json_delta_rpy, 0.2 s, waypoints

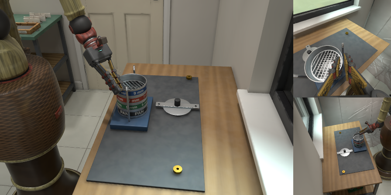R 465 9 177, 56 -42 -71, -58 -81 1, 13. Base. Camera 696 -813 709, -12 81 -57, 99 13 -3

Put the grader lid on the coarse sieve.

{"arm": {"position": {"x": 0.2, "y": 0.1, "z": 0.2}, "rotation": {"roll": 0.2, "pitch": -0.1, "yaw": 0.0}, "grip": 0.23}}
